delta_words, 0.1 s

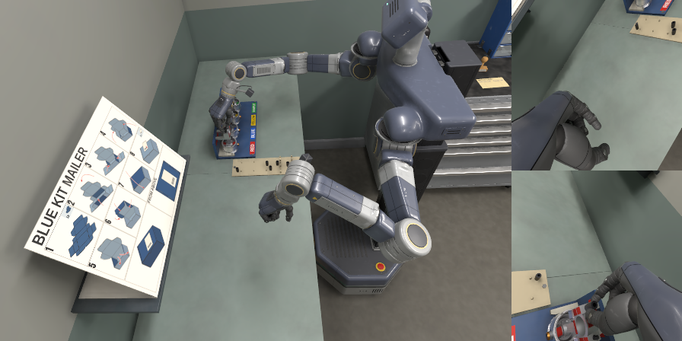R -214 915 1002, -1 100 -1, -70 -2 -72, 1, tips 15 35 125, 16 59 125, 7 44 67, -10 41 60, -21 41 54. L 2 833 508, 24 96 -11, 87 -26 -42, 12, tips 15 -27 124, 15 -65 125, 7 -43 74, -10 -40 66, -22 -39 60. Base. Camera 1074, -7 77 64, 100 9 0

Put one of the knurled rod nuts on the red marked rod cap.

R right 0 tipaway 0 open 6t499495500i501505500m500500502r500500503l500500501 L right 0 close 1t500500500i499500500m500500500r500500500l500500500
